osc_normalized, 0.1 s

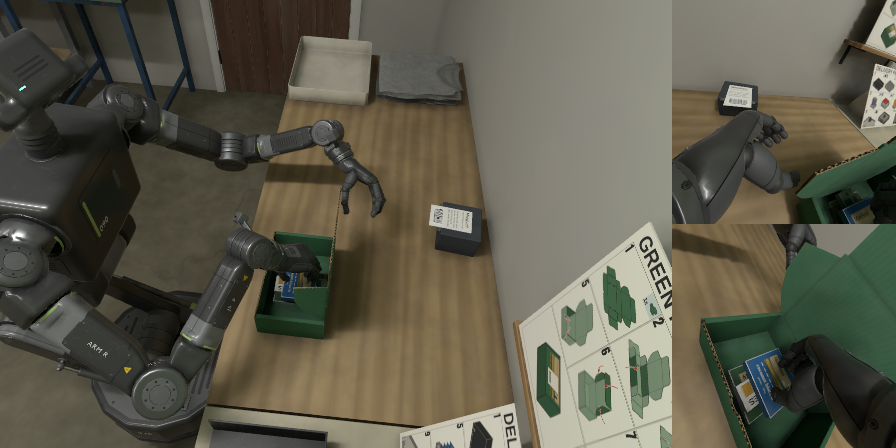R 484 -6 886, 1 0 -100, 82 58 0, 32, tips 15 24 124, 21 70 125, 4 70 125, -12 71 121, -27 74 110. L 625 169 940, 0 -79 -61, -100 0 0, 54, tips 15 -13 124, 21 -81 125, 4 -82 125, -13 -82 122, -27 -84 109. Base. Camera 602 -581 1822, -3 62 -78, 99 10 4

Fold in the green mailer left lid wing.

[0.000, -0.005, -0.045, 0.000, 0.000, 0.000, 0.33, 0.000, 0.000, 0.000, 0.000, 0.000, 0.000, 0.000, 0.000, 0.000, 0.000, 0.000, 0.000, 0.000, 0.000, 0.000, -0.070, -0.004, 0.000, 0.000, 0.000, 0.000, -0.11, 0.000, 0.000, 0.000, 0.000, 0.000, 0.000, 0.000, 0.000, 0.000, 0.000, 0.000, 0.000, 0.000, 0.000, 0.000, 0.000, 0.000, 0.000]
